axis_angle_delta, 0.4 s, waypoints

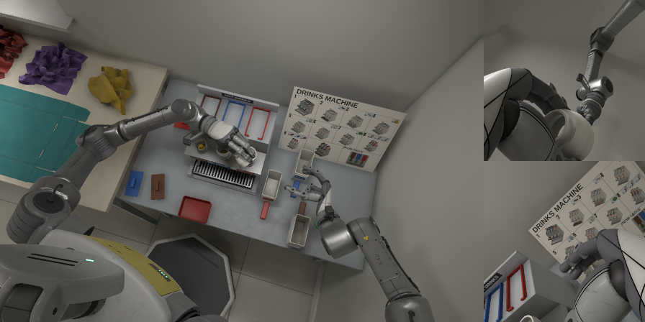R 577 -211 340, 7 94 -35, 93 -19 -32, 78, tips 11 4 134, 26 98 136, 7 98 136, -11 44 71. L 546 -33 335, -4 -88 -47, 2 47 -88, 51, tips 13 -18 134, 26 -86 136, 7 -85 135, -11 -46 60. Base. Camera 258 -215 1271, 27 19 -94, 56 -83 0

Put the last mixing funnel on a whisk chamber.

right position: 0.4 5.1 2.9; rotation: 0.99 -0.06 0.15 17.9; gripper: 7.8; thumb: 0.0 0.0 0.0; index: 0.0 0.0 0.0; middle: 0.0 0.0 0.0; ring: 0.0 0.0 -0.1
left position: 2.9 2.6 6.4; rotation: -0.99 0.02 0.16 14.6; gripper: 3.7; thumb: 0.1 -1.3 -0.2; index: -0.1 0.7 -0.2; middle: 0.0 0.7 -0.1; ring: 0.0 0.1 0.1
base: 0.0 0.0 -0.1
